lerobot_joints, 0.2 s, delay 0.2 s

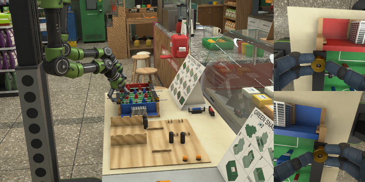R joints -47 -11 94 -26 -52 -136, 357 17 889, -1 0 -100, -97 -23 1, 17, tips 0 -18 129, 12 16 131, -12 16 131. L joints 37 -17 100 30 -54 128, 356 376 889, -1 0 -100, 100 -4 -1, 16, tips 0 17 129, 12 -16 130, -12 -16 130. Torso joints 822. Base. Camera 340 -1879 1559, 6 95 -31, 100 -8 -4
{"right_j1.pos": -46.6, "right_j2.pos": -10.7, "right_j3.pos": 94.2, "right_j4.pos": -26.2, "right_j5.pos": -51.7, "right_j6.pos": -136.4, "right_grip.pos": 13, "right_thumb_x.pos": 0.0, "right_thumb_y.pos": -17.7, "right_thumb_z.pos": 129.2, "right_index_x.pos": 11.5, "right_index_y.pos": 16.5, "right_index_z.pos": 130.6, "right_middle_x.pos": -11.5, "right_middle_y.pos": 15.6, "right_middle_z.pos": 130.6, "left_j1.pos": 37.4, "left_j2.pos": -17.1, "left_j3.pos": 99.7, "left_j4.pos": 30.1, "left_j5.pos": -54.2, "left_j6.pos": 128.4, "left_grip.pos": 13, "left_thumb_x.pos": 0.0, "left_thumb_y.pos": 17.4, "left_thumb_z.pos": 129.2, "left_index_x.pos": 11.5, "left_index_y.pos": -16.1, "left_index_z.pos": 130.3, "left_middle_x.pos": -11.5, "left_middle_y.pos": -15.7, "left_middle_z.pos": 130.5, "t1.pos": 822.0, "forward.pos": 0.0, "left.pos": 0.0, "turn_left.pos": 0.0}

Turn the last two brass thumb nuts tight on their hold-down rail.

{"right_j1.pos": -51.5, "right_j2.pos": -1.5, "right_j3.pos": 85.1, "right_j4.pos": -39.6, "right_j5.pos": -88.8, "right_j6.pos": -81.2, "right_grip.pos": 2, "right_thumb_x.pos": 0.0, "right_thumb_y.pos": -12.2, "right_thumb_z.pos": 126.6, "right_index_x.pos": 11.5, "right_index_y.pos": 13.0, "right_index_z.pos": 129.1, "right_middle_x.pos": -11.5, "right_middle_y.pos": 11.6, "right_middle_z.pos": 128.4, "left_j1.pos": 41.7, "left_j2.pos": -7.8, "left_j3.pos": 91.6, "left_j4.pos": 38.7, "left_j5.pos": -92.7, "left_j6.pos": 76.8, "left_grip.pos": 1, "left_thumb_x.pos": 0.0, "left_thumb_y.pos": 11.0, "left_thumb_z.pos": 125.5, "left_index_x.pos": 11.5, "left_index_y.pos": -11.1, "left_index_z.pos": 128.2, "left_middle_x.pos": -11.5, "left_middle_y.pos": -10.7, "left_middle_z.pos": 128.4, "t1.pos": 822.0, "forward.pos": -0.1, "left.pos": 0.0, "turn_left.pos": 0.0}
